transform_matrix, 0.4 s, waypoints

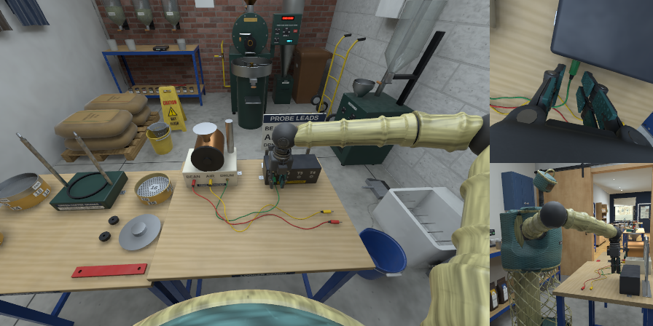R 646 -189 72, 5 0 -100, -5 -100 0, 32. Base. Camera 135 -9 635, 75 -7 -66, -10 -100 0
matrix: 0.998 -0.048 0.048 0.646 -0.048 -0.999 0.002 -0.189 0.048 -0.005 -0.999 0.072; gripper: 0.032
base: 0.000 0.000 0.000

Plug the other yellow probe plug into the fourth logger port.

matrix: 0.929 -0.366 0.049 0.613 -0.365 -0.931 -0.017 -0.221 0.051 -0.002 -0.999 0.092; gripper: 0.039
